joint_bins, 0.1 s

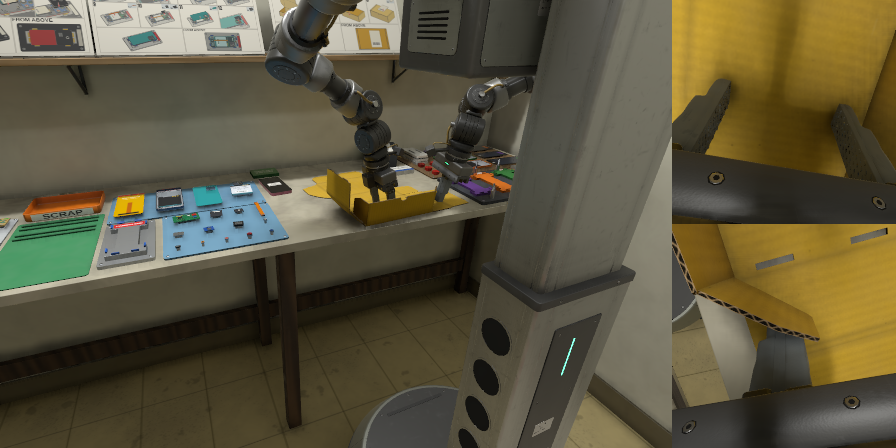R joints 53 34 -100 103 -48 -38 52, 393 -162 30, 15 19 -97, 99 2 16, 0. L joints 65 6 -117 80 -43 -16 72, 428 3 17, 1 -24 -97, -100 -4 0, 80. Torso joints 887. Base. Camera -470 547 463, 82 -36 -44, -40 -92 1

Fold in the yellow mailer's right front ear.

128 130 130 123 133 143 122 0 128 128 128 129 127 128 129 185 127 128 128 128
